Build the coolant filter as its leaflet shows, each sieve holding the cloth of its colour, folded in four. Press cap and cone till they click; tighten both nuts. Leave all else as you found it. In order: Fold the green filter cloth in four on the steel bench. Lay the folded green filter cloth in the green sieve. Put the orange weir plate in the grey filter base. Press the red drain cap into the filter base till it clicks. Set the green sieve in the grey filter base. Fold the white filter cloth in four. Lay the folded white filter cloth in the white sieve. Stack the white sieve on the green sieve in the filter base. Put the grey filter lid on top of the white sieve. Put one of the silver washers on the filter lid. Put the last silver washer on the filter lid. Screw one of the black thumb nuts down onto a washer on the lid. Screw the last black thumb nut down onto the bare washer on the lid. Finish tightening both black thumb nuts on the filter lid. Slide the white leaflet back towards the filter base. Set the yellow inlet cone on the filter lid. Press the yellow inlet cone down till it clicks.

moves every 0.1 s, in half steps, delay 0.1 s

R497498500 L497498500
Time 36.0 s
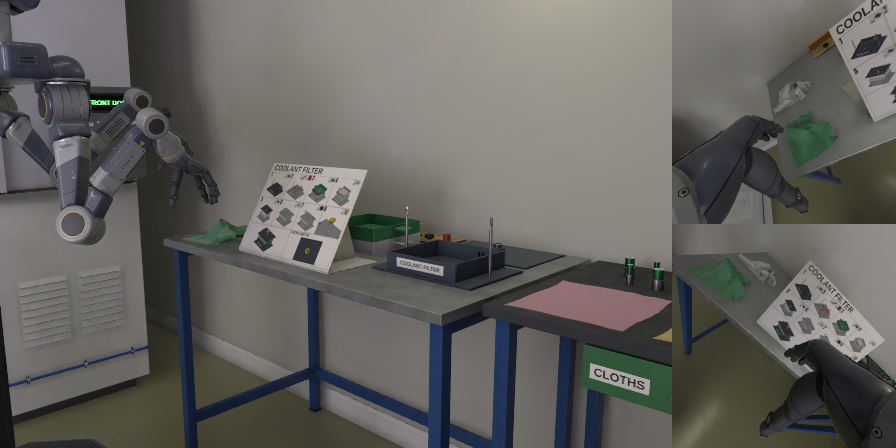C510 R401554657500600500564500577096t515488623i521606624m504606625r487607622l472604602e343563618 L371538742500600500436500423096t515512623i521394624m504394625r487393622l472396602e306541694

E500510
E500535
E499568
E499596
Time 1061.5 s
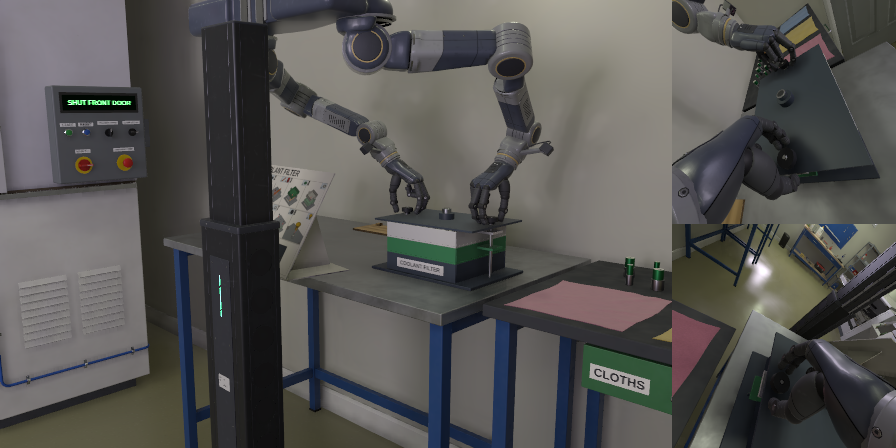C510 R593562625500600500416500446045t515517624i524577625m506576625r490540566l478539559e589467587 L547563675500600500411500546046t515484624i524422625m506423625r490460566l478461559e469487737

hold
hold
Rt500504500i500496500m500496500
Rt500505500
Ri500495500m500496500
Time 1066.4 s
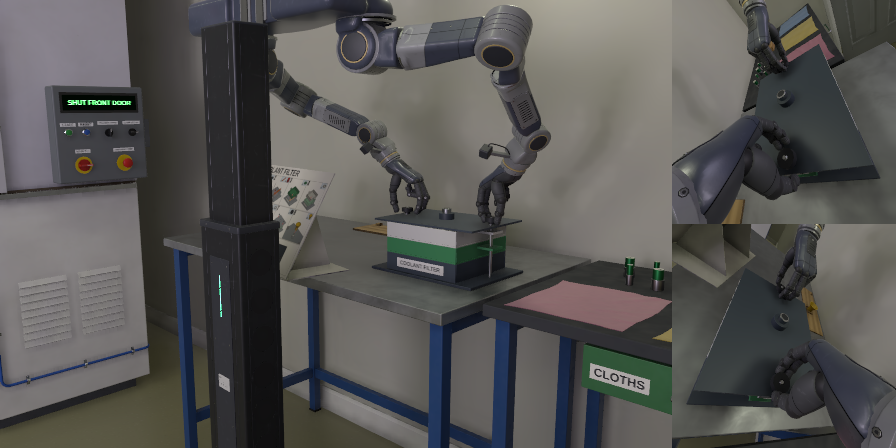C510 R593563625500600500468500595022t515528624i524565625m507564625r490543556l478542550e575464548 L547563675500600500411500546046t515484624i524423625m506423625r490460566l478461559e469487737

R494498501500556500500
R494498501500558500500
R494500501500542500500
R494498501500518500500
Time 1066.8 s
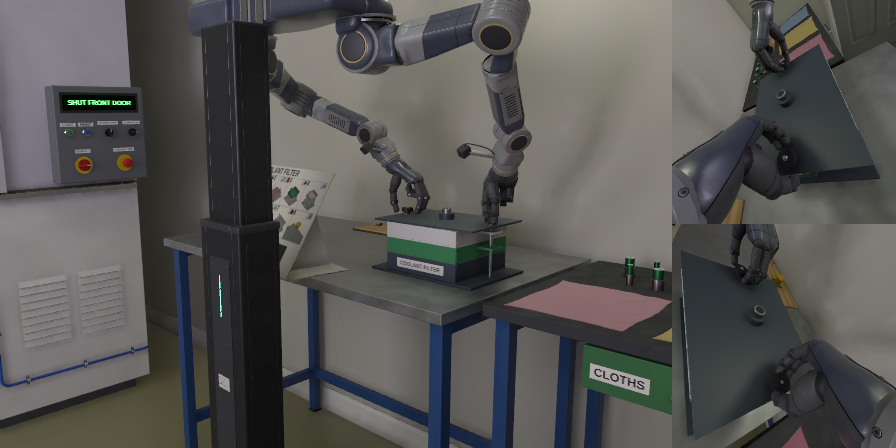C510 R594563625500600500511500599022t515528624i524565625m507564625r490543556l478542550e574457547 L547563675500600500411500546046t515484624i524423625m506423625r490460566l478461559e469487737

hold
Rt506527490
hold
R493500502500508500500
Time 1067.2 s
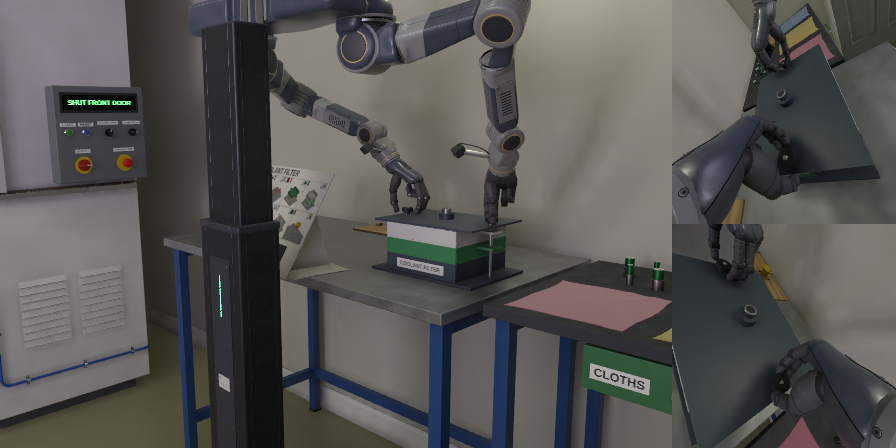C510 R594563625500600500520500598022t515528624i524565625m507564625r490543556l478542550e575455549 L547563675500600500411500546046t515484624i524423625m506423625r490460566l478461559e469487737

R493500502500530500500
R492498504500548500500
R493498505500550500500e521472544
R495498503500546500500e511496521
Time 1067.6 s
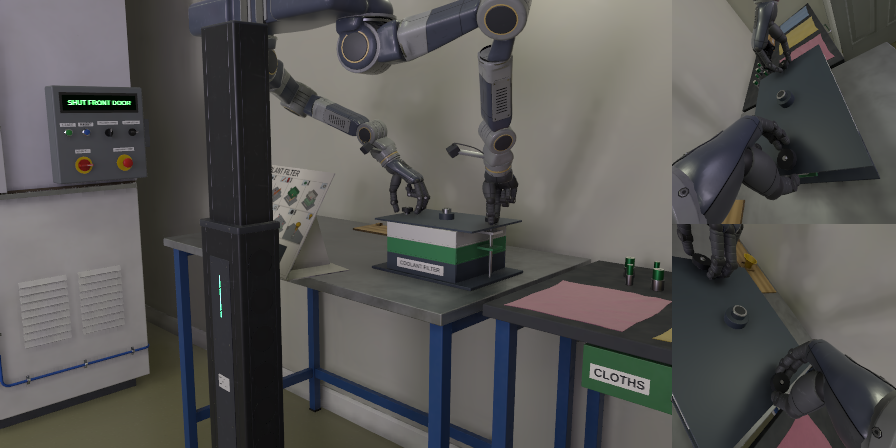C510 R593563625500600500539500592022t515527624i524565625m507564625r490543556l478542550e577450554 L547563674500600500411500546046t515484624i524423625m506423625r490460566l478461559e469487737

R495498503498548499500
R495498503498554499500e509522507
R495498503500556500500e501546486
R495498503500556500500e496566476
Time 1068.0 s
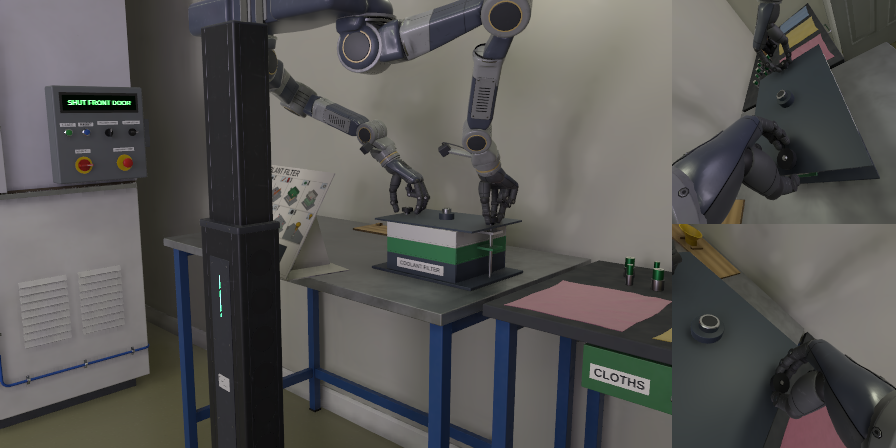C510 R594563625500600500571500571022t515527624i524565625m507563625r490543556l478542550e579451557 L547563675500600500411500546046t515484624i524423625m506423625r490460566l478461559e469487737

R495498503500556500500t507528490m499489495e489586471
R495498503500558500500
R495498503500558500500
R495498506500558500500
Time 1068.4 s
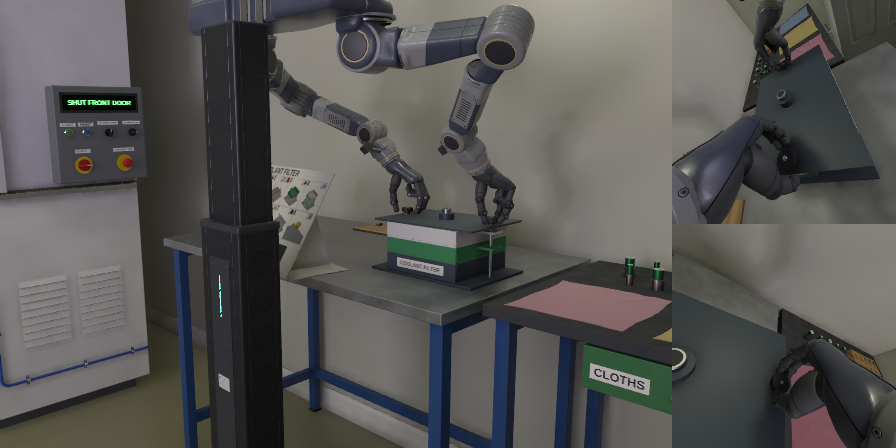C510 R593563624500600500594500534022t516527624i524565625m506563625r490543556l478542550e578466552 L547563674500600500411500546046t515484624i524422625m506423625r490460566l478461559e469486737

R495498506500558500500
R496498505498558499500e512556537
R496498505498556499500
R496498505500556500500
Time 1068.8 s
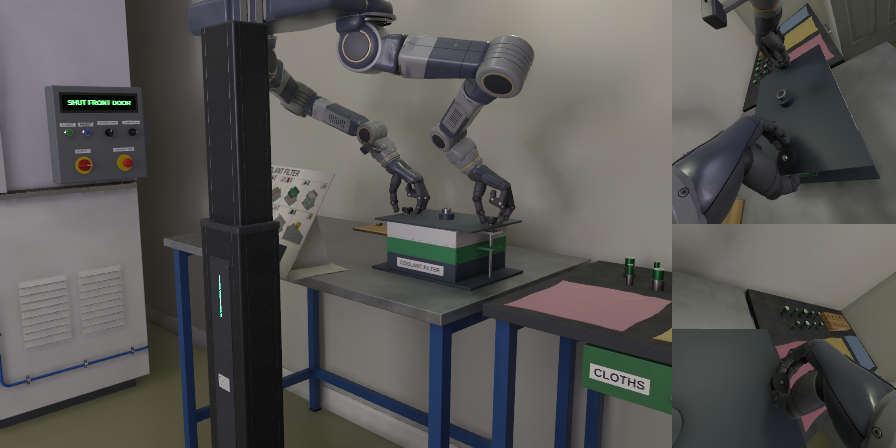C510 R593563624500600500600500491022t516527624i524565625m506563625r490543556l478542550e579479557 L547563674500600500411500546046t515484624i524422625m506423625r490460566l478461559e469487737

R496498505501558498500e505546542
R496498505501558498500e510532549
R498498506500558500500
R499498504500558500500t504528490e499538540
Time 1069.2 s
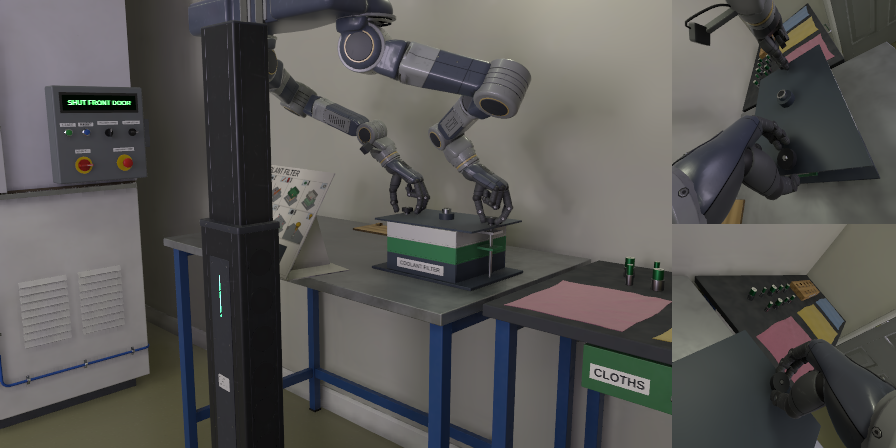C510 R593563624500600500586500450022t517528624i524566625m506563625r490543556l478542550e580488565 L547563674500600500411500546046t515484624i524423625m506423625r490460566l478461559e469487737

R499498504500540500500
R499498504498516499500
hold
hold
